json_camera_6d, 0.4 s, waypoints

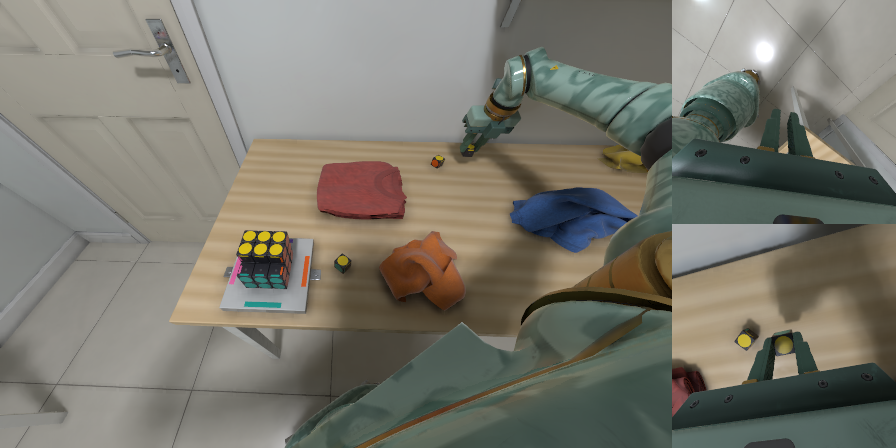R 391 -225 653, 1 40 92, 100 2 -2, 26. L -387 185 195, 0 62 78, -43 -71 56, 12. Base. Head -30 52. Camera 450, 0 -61 -79
{"right": {"position": [0.391, -0.225, 0.653], "rotation": [0.026, -0.918, 0.396, 1.000, 0.019, -0.021], "gripper": 0.026}, "left": {"position": [-0.387, 0.185, 0.195], "rotation": [-0.904, 0.337, -0.264, -0.428, -0.708, 0.562], "gripper": 0.012}, "base": [0.000, 0.000, 0.000], "head": [-0.522, 0.909]}

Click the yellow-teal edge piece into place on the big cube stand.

{"right": {"position": [0.288, -0.200, 0.611], "rotation": [-0.455, -0.828, 0.329, 0.884, -0.373, 0.283], "gripper": 0.000}, "left": {"position": [-0.387, 0.185, 0.195], "rotation": [-0.904, 0.337, -0.264, -0.428, -0.708, 0.562], "gripper": 0.012}, "base": [0.000, 0.000, 0.000], "head": [-0.522, 0.909]}
